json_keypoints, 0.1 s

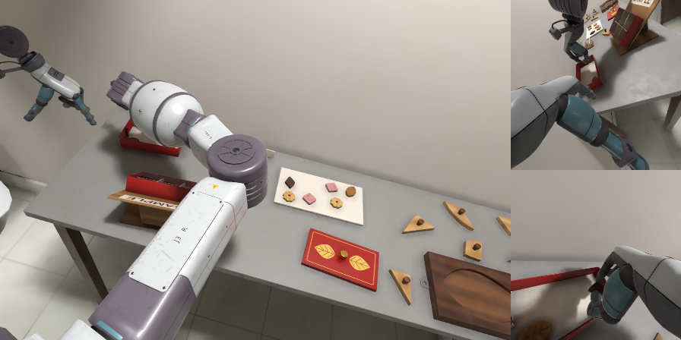R 803 247 51, 3 0 -100, 94 -33 2, 12, tips 24 35 133, 26 79 136, 9 55 85. L 639 514 81, -3 6 -100, -58 81 7, 106, tips 69 40 133, 33 -130 154, 8 -44 91. Base. Camera 192 -356 802, 64 27 -72, 52 -84 14
{"right": {"points": [800.2, 246.6, 170.7, 788.3, 251.8, 50.4, 818.3, 241.3, 51.2], "thumb": [24.4, 34.6, 133.2], "index": [26.0, 79.1, 135.6], "middle": [8.8, 54.6, 84.7]}, "left": {"points": [643.2, 506.6, 201.1, 602.6, 565.1, 85.7, 676.2, 463.1, 77.0], "thumb": [69.2, 39.5, 132.7], "index": [33.3, -129.6, 153.6], "middle": [7.9, -44.4, 90.5]}, "base": [0.0, 0.0, 0.000]}

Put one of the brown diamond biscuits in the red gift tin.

{"right": {"points": [796.7, 256.0, 170.7, 787.6, 260.2, 50.3, 814.4, 250.1, 51.3], "thumb": [24.5, 36.0, 132.1], "index": [26.5, 75.9, 134.3], "middle": [8.7, 54.6, 85.4]}, "left": {"points": [643.3, 506.4, 201.1, 602.8, 564.7, 85.6, 676.4, 462.8, 77.1], "index": [33.0, -129.6, 153.6], "middle": [7.9, -44.4, 90.4]}, "base": [-0.1, 0.0, 0.000]}
